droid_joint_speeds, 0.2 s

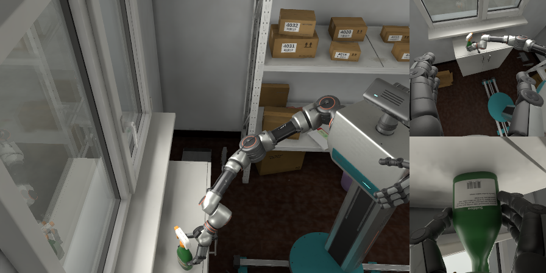R joints 64 16 -76 45 -142 35 131, 837 -144 867, 74 8 -67, -10 99 0, 76, tips 0 -49 145, 23 39 147, 0 45 146, -23 43 147. L joints 121 62 -55 103 -61 92 -78, 384 239 1531, 53 -59 -61, -75 -66 -1, 126, tips 0 76 145, 23 -74 147, 0 -74 147, -23 -74 147. Torso joints 772. Camera 1137 580 2341, -34 -63 -70, -88 47 0

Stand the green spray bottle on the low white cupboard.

[0.00, 0.02, 0.00, 0.05, -0.02, 0.02, 0.03, 0.38, 0.000, -0.006, 0.000, 0.000, 0.008, 0.000, 0.000, 0.006, 0.000, 0.000, 0.006, 0.000, 0.01, 0.00, 0.01, 0.01, 0.01, 0.01, 0.01, 0.00, 0.000, 0.000, 0.000, 0.000, 0.000, 0.000, 0.000, 0.000, 0.000, 0.000, 0.000, 0.000, -0.001]
